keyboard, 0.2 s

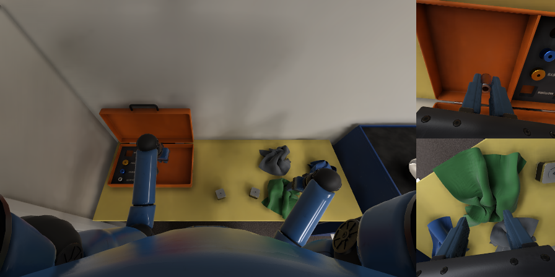R 387 755 217, 4 99 14, -96 0 29, 58. L -221 775 371, 3 98 17, -100 1 10, 18. Base. Head 0 57. Camera 887, 0 84 54, 100 0 0

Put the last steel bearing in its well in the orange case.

L> a33 r1 s19 q2 x6
